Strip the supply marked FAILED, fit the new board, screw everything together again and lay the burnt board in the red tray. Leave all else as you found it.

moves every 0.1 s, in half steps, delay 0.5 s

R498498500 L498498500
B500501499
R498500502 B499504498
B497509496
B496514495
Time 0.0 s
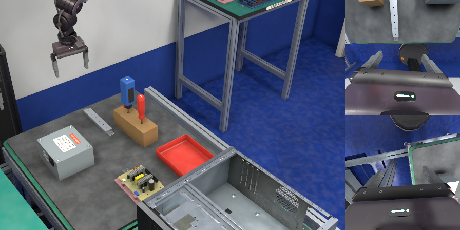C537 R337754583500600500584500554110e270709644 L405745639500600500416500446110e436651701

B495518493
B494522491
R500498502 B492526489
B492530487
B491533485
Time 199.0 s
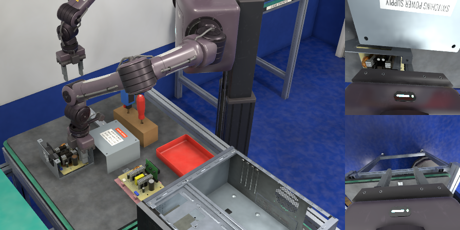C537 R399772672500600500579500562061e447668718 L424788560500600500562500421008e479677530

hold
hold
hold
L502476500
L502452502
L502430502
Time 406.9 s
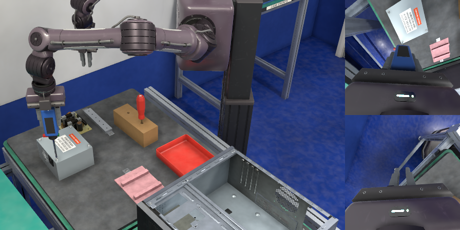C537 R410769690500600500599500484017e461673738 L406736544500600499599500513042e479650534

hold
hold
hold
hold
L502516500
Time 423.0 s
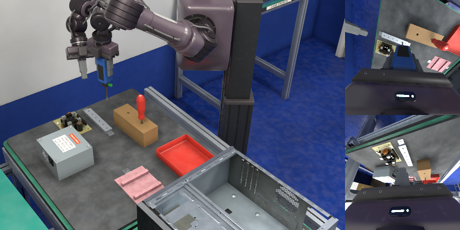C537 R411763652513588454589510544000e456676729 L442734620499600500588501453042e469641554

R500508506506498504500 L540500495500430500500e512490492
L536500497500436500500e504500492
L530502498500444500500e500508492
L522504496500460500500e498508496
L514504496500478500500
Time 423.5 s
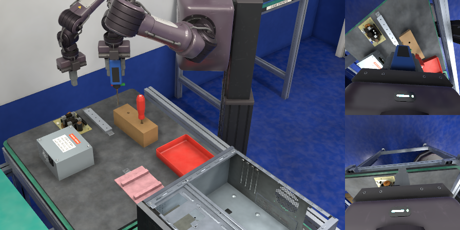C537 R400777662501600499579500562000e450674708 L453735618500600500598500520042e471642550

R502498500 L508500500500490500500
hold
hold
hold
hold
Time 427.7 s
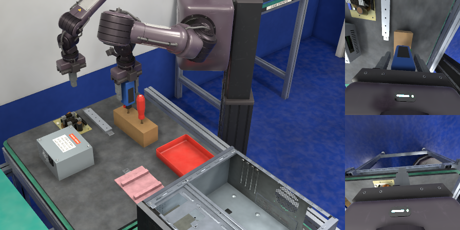C537 R400777663500600500579500562000e450673708 L460757618500600499575500566066e463653553

L504460500
hold
L502496502
hold
hold
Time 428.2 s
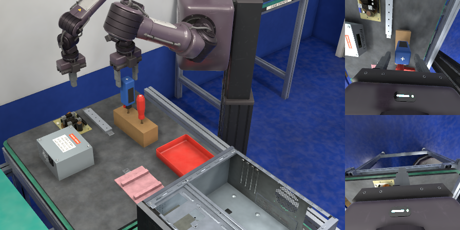C537 R400777663500600500579500562000e450673708 L460739618499600500575501566066e471643549

hold
L502500500
hold
hold
hold
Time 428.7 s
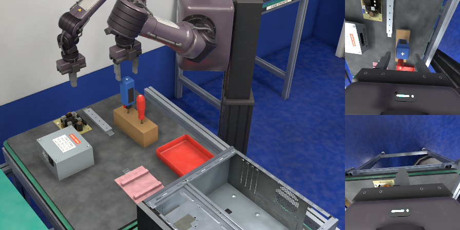C537 R400777663500600500579500562000e450673708 L460735618500600499575500566066e472643548

B499502504
B494508516
B487515532
B481522547
B476528558
B473532566
B472532568
B474530565
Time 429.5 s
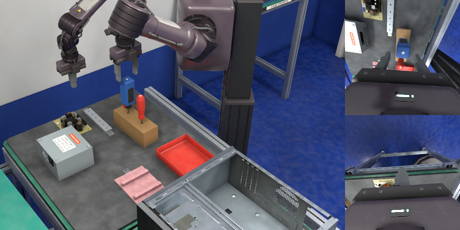C537 R400778657500600499577500564000e450673700 L462736614500600499573501569066e479643542

B477526557
B482521546
B487515532
B494507516
hold
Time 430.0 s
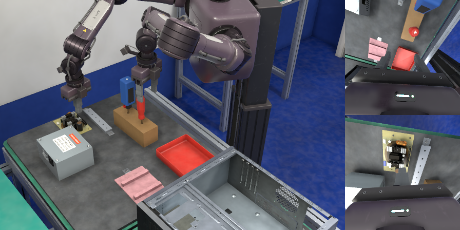C537 R416777607500600500559500580000e454673661 L487736579500600500555500584066e520643514

hold
hold
hold
R508494496
hold
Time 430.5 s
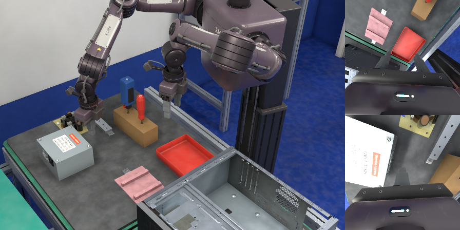C537 R430777583499600500549500587000e458674645 L503735565500600500544500590066e539643506

hold
hold
R504498524500504500500
R507496548500508500500
R507496574500514500500
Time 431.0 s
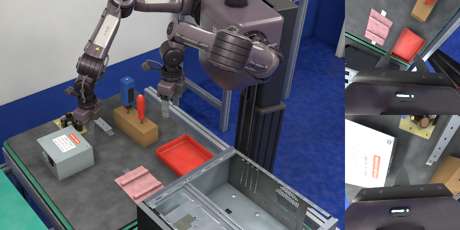C537 R429777584500600500549500587000e458673645 L502735566500600500544500590066e539643506

R501500590500520500540
R481504594498524500540
R461506589500524500540
R439508575500526498540e500508526
R423508557500524498540e498514502
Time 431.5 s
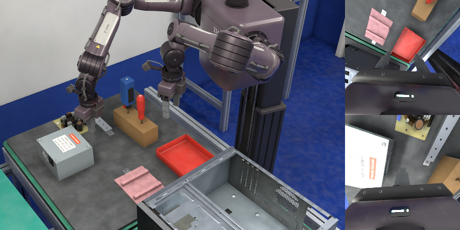C537 R429777591500600500552500585000e456672654 L502736565500600500544500590066e539643506

R419508537500520500530e496530484
R428510521500518502500e496538470
R446508511500512502500
R466506505500506500500
R486504502
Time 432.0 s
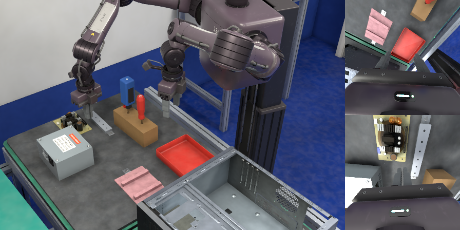C537 R418779613500600500571500571019e455674668 L502735566500600499544501590066e539643506

hold
hold
hold
R502498500
hold
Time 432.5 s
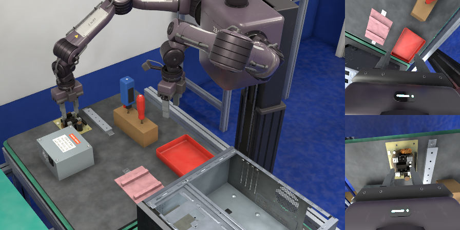C537 R402781618501600499578500562042e455680662 L502736566500600499544501590066e539643506

hold
hold
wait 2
R504498500
hold
hold
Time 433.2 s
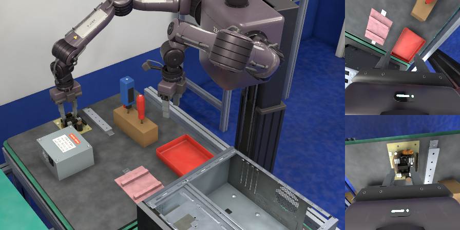C537 R402781617500600499578500562042e455680662 L502735566500600499544500590066e539643506

hold
R504518500 L500496478
R506536500502500502500 L497494452
R506538500 L491494426e549512467
R504528500 L489496406e562500473
R502514500 L488496398e562502475
R504502500500500500475 L488494400e552514475
L488496398e542520477
L488498398e534518481
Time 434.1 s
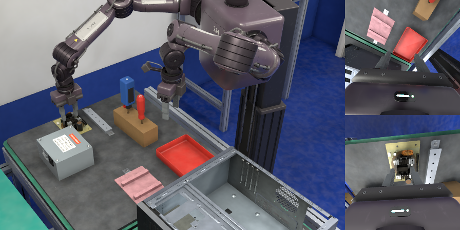C537 R403787617500600500578500562042e455683660 L501735559500600499544500590066e546644501

L488498396e526516486
L486498396e520514490
L486498398e512512492
L488498398e504508496
L488498398e496504498
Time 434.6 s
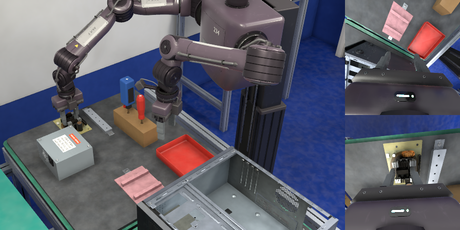C537 R403790617500600500578500562042e455685659 L497734531500600500544500590066e561648494

R502496502 L486498398e488502500
R502488502 L486500400e478500504
R502474502 L486500400e470498506
R502454502 L485498404e464500505
R504436500 L487500410e458500507
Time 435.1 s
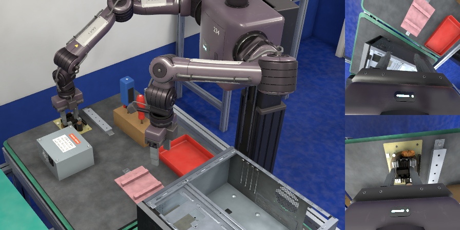C537 R403790617500600501578500562033e455685659 L494734502500600500544500590066e566651492

R508418494 L491504430e460502507
R512402482 L495504452e466502507
R520404470 L498502478
R527418460 L502498496
R535446447
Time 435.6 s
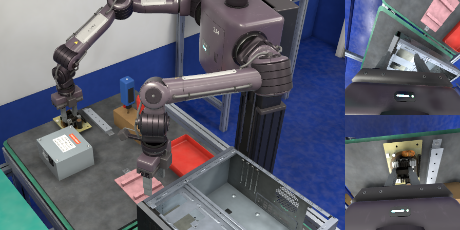C537 R403783617500600500578500562033e455679662 L490735474500600500544500590066e560652493

R543472437
R553490425
R561496419e505502446
R571498417e507502446
R577498421e511494446
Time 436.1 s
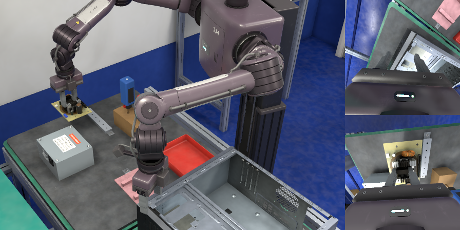C537 R407760609499600500578500562033e456668661 L489735464500600500544500590066e557652493

R581498427e515486446
R583496433e515492450
R589496439e513502456
R593498447e513502458
R597498453e517490458
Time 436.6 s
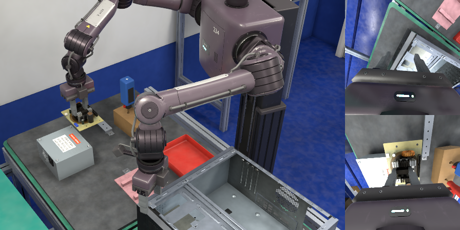C537 R424758587500600501578500562033e458667649 L488736464500600500544500590066e557652493

R601498460e519486460
R606498470e517494464
R606498476
R604510484
R604522492
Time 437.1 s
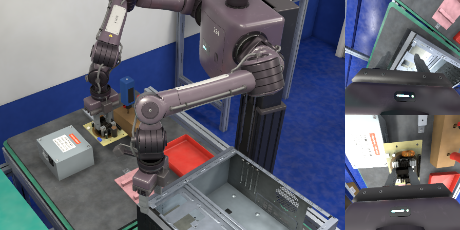C537 R448759569499600501578500562033e462665638 L489735464500600500544500590066e557651493

R604532498
R604534504
R602536510e517526464 L502498502
R600538514e519524464
R592536515
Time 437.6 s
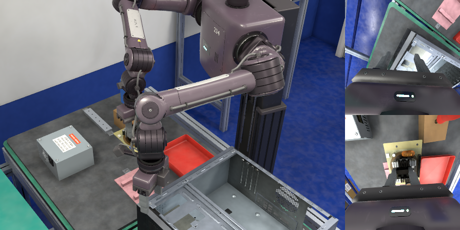C537 R476761562499600501578500562033e465666630 L489735464500600500544500590066e557652493

R582534517500502498500
R560526515
R538516511
R518506508
R506500504
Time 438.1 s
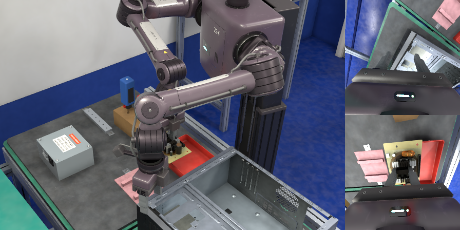C537 R504771564499600500578500562033e470674620 L489736464500600500544500590066e557652493

hold
L502498504
hold
hold
hold
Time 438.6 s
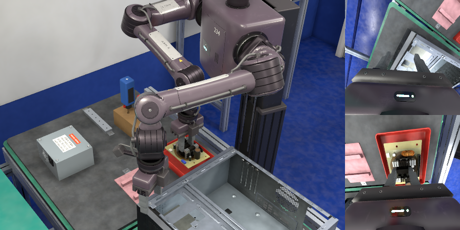C537 R516777566500600501579500561033e472678617 L489736464500600500544500590066e556652494

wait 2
R500498506
hold
R500496504
R500496502
hold
R502500502
R502512502498498500500
R502526502498496500500
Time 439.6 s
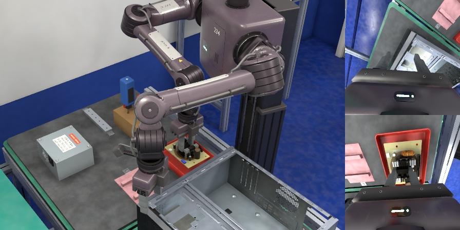C537 R515777566500600501579499561033e472678617 L488736464500600500544500590066e557652493

R502534502
R502534502
R500526502
R502518502
R502512502
R502510504
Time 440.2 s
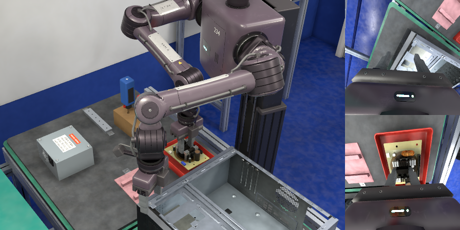C537 R516781566500600500578500563033e472681616 L489736464500600500544500590066e557652493

R500506504
R500504504498500498500
hold
hold
hold
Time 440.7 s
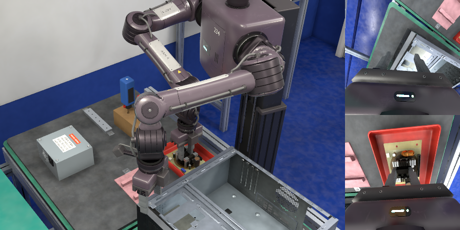C537 R516788566500600500578500563033e473684615 L489736464500600499544500590066e557652493

R500498502500500500500
hold
hold
hold
R502498504500500500510
R502498504500500500508
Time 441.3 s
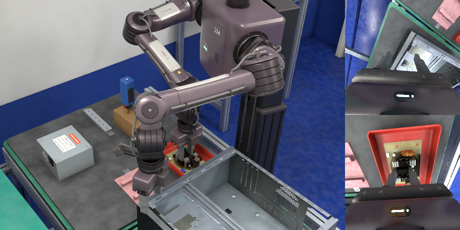C537 R516788566500600500578500563033e473684616 L489736464500600500544500590066e556652494

hold
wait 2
R502492502
R502480502
R500462502
R500444502
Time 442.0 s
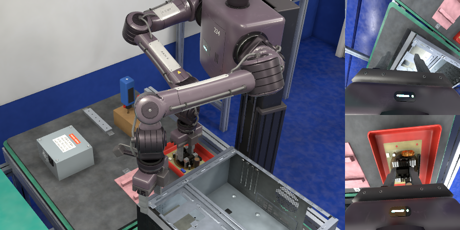C537 R515788566500600500578500563042e473684616 L489736464500600499544500590066e556652494

R502430504
R502424502498500500540e496452510
R502422502500500500540e500438510
R500422504500500500540e508426510
R502434504500500500540e508438510
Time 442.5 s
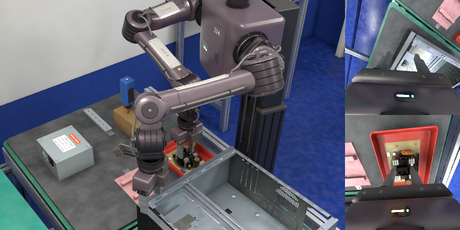C537 R515782566500600500578500563041e472680617 L489736464500600500544500590066e557652493

R502450502500500500540e504464508
R502472502500500500540e502484504
R500490502500500500529
hold
hold
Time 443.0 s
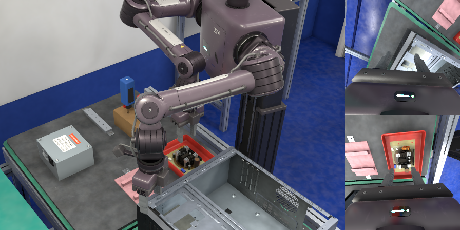C537 R515761566500600499578501563062e472664620 L489736464500600500544500590066e556652494

hold
hold
hold
hold
hold
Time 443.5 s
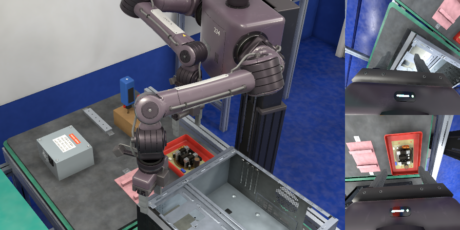C537 R515756566500600499578500563102e472662621 L488736464500600500544500590066e556652493

hold
hold
hold
hold
hold
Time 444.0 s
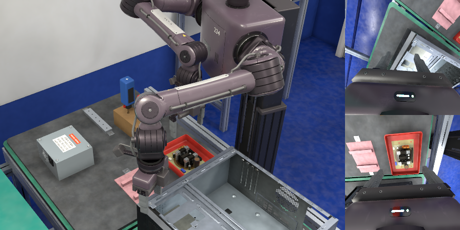C537 R516756566500600499578500563110e472662621 L489736464500600500544500590066e557652493

hold
hold
hold
hold
hold
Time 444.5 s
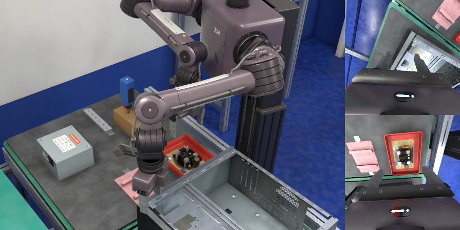C537 R516756566500600499578500563110e472662621 L489736464500600500544500590066e556652494

done
